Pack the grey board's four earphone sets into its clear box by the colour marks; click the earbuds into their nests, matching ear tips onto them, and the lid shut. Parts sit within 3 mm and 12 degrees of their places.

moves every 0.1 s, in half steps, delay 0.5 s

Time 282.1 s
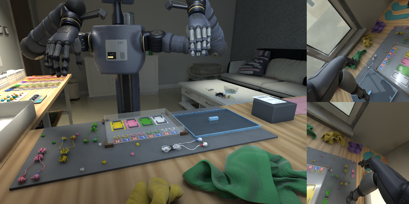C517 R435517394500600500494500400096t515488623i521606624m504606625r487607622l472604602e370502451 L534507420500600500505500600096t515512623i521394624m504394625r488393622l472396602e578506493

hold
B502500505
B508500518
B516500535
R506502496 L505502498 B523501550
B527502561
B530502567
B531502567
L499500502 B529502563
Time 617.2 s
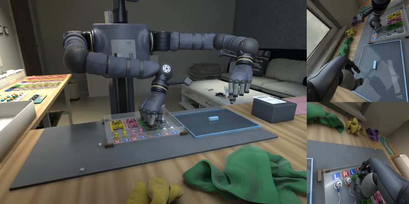C517 R500573400500600500456500410001t517534607i519555608m506545564r490542557l478541552e433512412 L577553424499600500553500585007t515469625i516437626m506457574r490460566l479461559e592499522

Rt500501500i500499500
Rt500499500i500501500
Rt500497500i500503500
Rt500496501i500504500
Rt500495501i499506500m500500501
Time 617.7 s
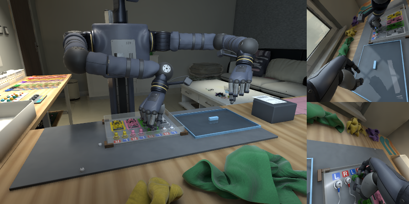C517 R500573400500600500456500410001t517534607i519555608m506545564r490543557l478541552e433512412 L577553424499600500553500585007t515469625i516437626m506457574r490460566l479461559e592499522

Rt500495500i499508499m500499505r500498504l501498502
Rt500498499m500500506r500499504l501497503
Rm500500506r500500504l500499505
Rm500500505r500500503l500500504
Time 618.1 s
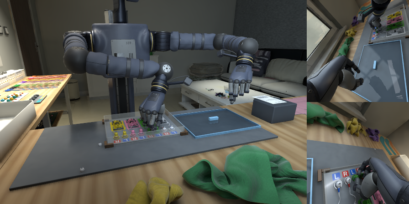C517 R500573400500600500456500410003t517533607i519556608m506545564r490543557l478541552e433512412 L577553424499600500553500585007t515469625i516437626m506457574r490460566l479461559e592499522

hold
Rr500500502l500500502
Rm500500501r500500502l500500502
hold
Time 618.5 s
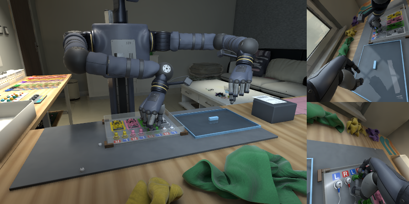C517 R500573400500600500456500410012t517528607i518565607m506544569r490541560l479539554e433512412 L577553424499600500553500585007t515469625i516437626m506457574r490460566l479461559e592499522

Rr500499501
R500496500r500499501
R501480499
R498464496500498500500
R480456490500490500500
R452460478500478500500
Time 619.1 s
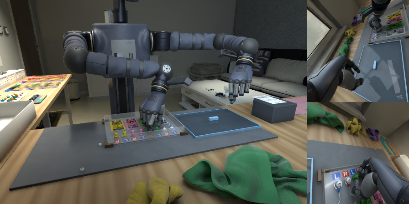C517 R500574400500600500456500410012t517528606i518566607m506544574r490541565l478539559e433512412 L577553424499600500553500585007t515469625i516437626m506457574r490460566l479461559e592499522

R416476458500460500500e378466464
R387492445501446499500e340470470
R372500442501440499500e317470486
R372502444500438500500
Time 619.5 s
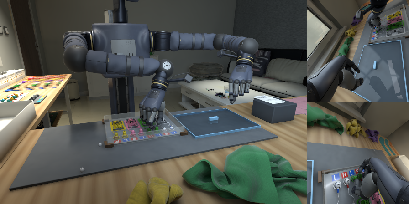C517 R500570399500600500456500410012t517528606i518566607m506544574r490540566l478539559e433510412 L577553424499600500553500585007t515469625i516437626m506457574r490460566l479461559e592499522

R379502445500440500500
R393506451500448500500
R429522467500466500500
R467534486500484500500e464508516
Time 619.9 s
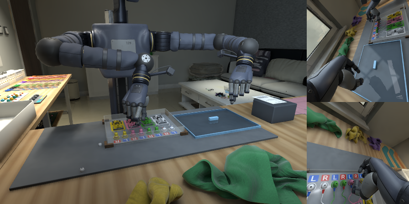C517 R484564391500600500482500402012t517528606i518566607m506544574r490540566l478539559e409504405 L577553424499600500553500585007t515469625i516437626m506457574r490460566l479461559e592499522

R491526495e494504503
hold
hold
hold
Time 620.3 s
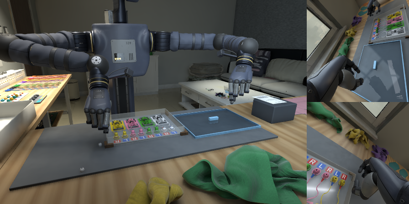C517 R459565380500600500525500403012t517528606i518566607m506544574r490540566l478539559e373500410 L577553424499600500553500585007t515469625i516437626m506457574r490460566l479461559e592499522

hold
hold
hold
hold
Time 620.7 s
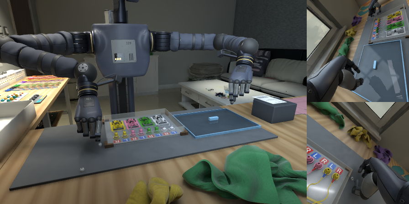C517 R455570378500600500532500405012t517528606i518566607m506544574r490540566l478539559e368501412 L577553424499600500553500585007t515469625i516437626m506457574r490460566l479461559e592499522

R501520501
R503538503
R501542501
R500532500
R499518501
hold
